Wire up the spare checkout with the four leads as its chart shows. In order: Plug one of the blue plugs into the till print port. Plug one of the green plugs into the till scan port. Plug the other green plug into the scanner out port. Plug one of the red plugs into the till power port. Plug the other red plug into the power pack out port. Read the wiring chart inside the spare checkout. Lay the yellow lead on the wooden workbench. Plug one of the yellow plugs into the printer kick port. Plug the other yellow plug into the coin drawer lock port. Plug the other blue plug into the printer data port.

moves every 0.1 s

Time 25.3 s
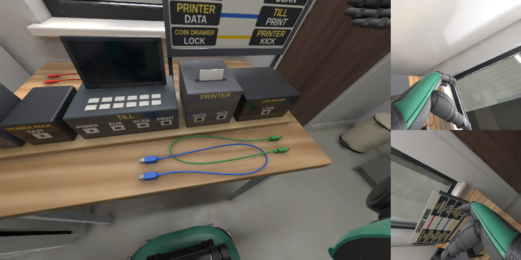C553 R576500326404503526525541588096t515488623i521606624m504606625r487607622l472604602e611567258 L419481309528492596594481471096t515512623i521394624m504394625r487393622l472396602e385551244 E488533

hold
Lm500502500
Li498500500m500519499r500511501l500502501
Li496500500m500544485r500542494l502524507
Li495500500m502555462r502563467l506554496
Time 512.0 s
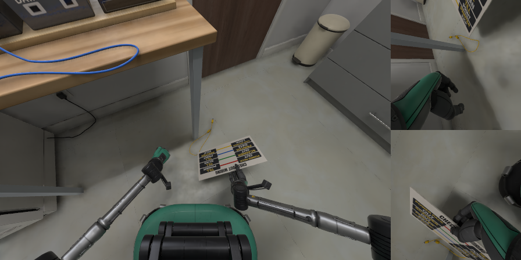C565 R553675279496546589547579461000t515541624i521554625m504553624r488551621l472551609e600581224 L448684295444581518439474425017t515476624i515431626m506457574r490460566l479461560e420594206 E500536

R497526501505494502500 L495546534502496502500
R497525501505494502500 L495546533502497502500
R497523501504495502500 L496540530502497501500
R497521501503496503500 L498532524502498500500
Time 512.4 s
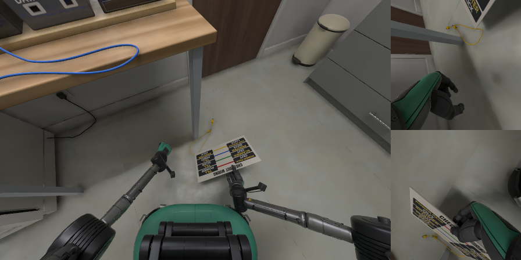C565 R552685279488540591548583470000t515541624i521554625m504553624r488551621l472551609e595585224 L445701307441579517444474422017t515476624i515431626m506457574r490460566l479461560e435597223 E500536

R498512501502498502500 L500519513
hold
hold
hold
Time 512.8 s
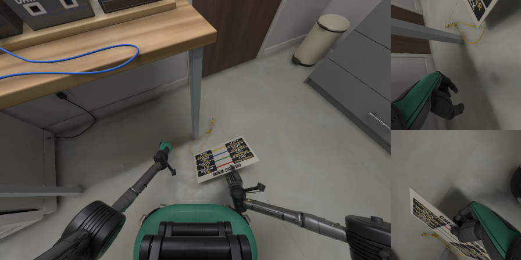C565 R551687280486539591547584472000t515541624i521554625m504553624r488551621l472551609e593586224 L446705309441579518444475421017t515476624i515431626m506457574r490460566l479461560e440596231 E500536

R501500500 L499500500
B502503496
B507513485
B515526470
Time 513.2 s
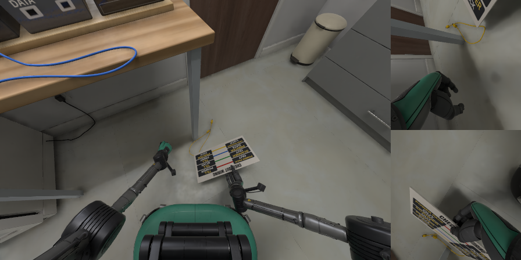C564 R551688280486539591547584472000t515541624i521554625m504553624r488551621l472551609e593586225 L445705310441578518444475421017t515476624i515431626m506457574r490460566l479461560e440596230 E500536

B524539457
B530547447
B532552442
B531551442
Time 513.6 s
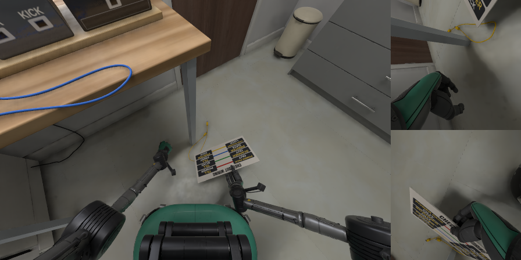C565 R551688279486539591547584472000t515541624i521554625m504553624r488551621l472551609e595586224 L445705309441579518444475421017t515476624i515431626m506457574r490460566l479461560e442596228 E500536

B528546448
B523536458
B515524472
hold
